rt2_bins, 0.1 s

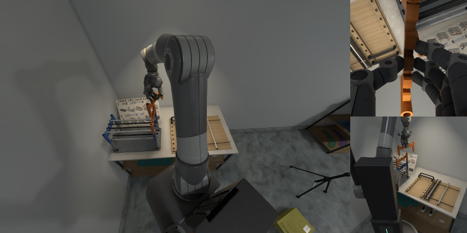R 602 -132 518, 6 3 -100, 81 58 7, 11, tips 0 -18 176, 30 16 178, 0 16 178, -30 16 178. Base. Head -35 50. Camera 3 113 1059, 52 -36 -77, -57 -82 0

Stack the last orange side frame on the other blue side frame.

0 132 147 128 128 129 136 255 128 128 128 128 128 128 128 128 128 128 128 128 128 128 128 128 128
